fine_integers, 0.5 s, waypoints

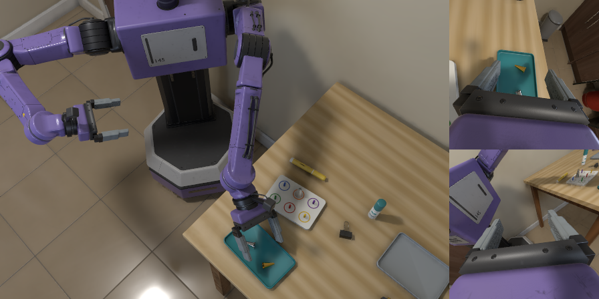R 372 -191 977, -17 94 -28, 98 14 -12, 94. L 790 145 872, 75 19 -63, 37 -91 17, 94. Camera 1095 25 1963, -49 6 -87, 17 98 -3
37211,-19109,97732,-13408,-14135,-8583,9400,79005,14474,87250,-27539,-6601,-13431,9400

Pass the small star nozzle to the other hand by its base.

37193,-19088,97742,-13405,-14139,-8586,9400,75092,13193,86547,-25246,-14241,-9800,9400
